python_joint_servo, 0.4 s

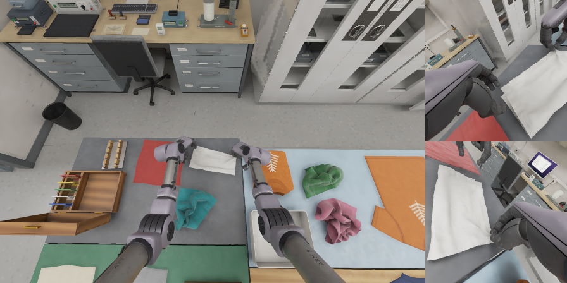R joints 20 -4 52 31 -45 -53, 540 -148 824, 0 7 -100, 79 61 5, 0, tips 16 44 122, 21 55 126, 5 52 124, -12 43 56, -28 40 51. L joints 20 -8 61 22 -49 -34, 564 109 876, -2 -17 -99, -89 46 -6, 40, tips 15 -20 124, 23 -74 125, 5 -74 125, -11 -40 66, -27 -38 59. Torso joints 656. Base. Camera 220 -2 1746, 41 -1 -91, -3 -100 0
right.servo_j([0.357, -0.066, 0.912, 0.539, -0.794, -0.926])
right.gripper.move(0.000)
right.move_thumb(0.016, 0.044, 0.122)
right.move_index(0.021, 0.055, 0.126)
right.move_middle(0.005, 0.052, 0.124)
right.move_ring(-0.012, 0.043, 0.056)
right.move_little(-0.028, 0.040, 0.051)
left.servo_j([0.345, -0.144, 1.063, 0.382, -0.849, -0.590])
left.gripper.move(0.040)
left.move_thumb(0.015, -0.020, 0.124)
left.move_index(0.023, -0.074, 0.125)
left.move_middle(0.005, -0.074, 0.125)
left.move_ring(-0.011, -0.040, 0.066)
left.move_little(-0.027, -0.038, 0.059)
torso.move(0.656)
base.move(0.000, 0.000, 0.000)

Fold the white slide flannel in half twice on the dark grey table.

right.servo_j([0.340, -0.069, 0.964, 0.521, -0.824, -0.901])
right.move_thumb(0.019, 0.067, 0.111)
right.move_index(0.020, 0.040, 0.119)
right.move_middle(0.005, 0.040, 0.118)
right.move_ring(-0.012, 0.042, 0.057)
right.move_little(-0.027, 0.039, 0.052)
left.servo_j([0.336, -0.147, 1.102, 0.370, -0.877, -0.575])
left.move_ring(-0.011, -0.040, 0.067)
left.move_little(-0.027, -0.038, 0.060)
torso.move(0.647)
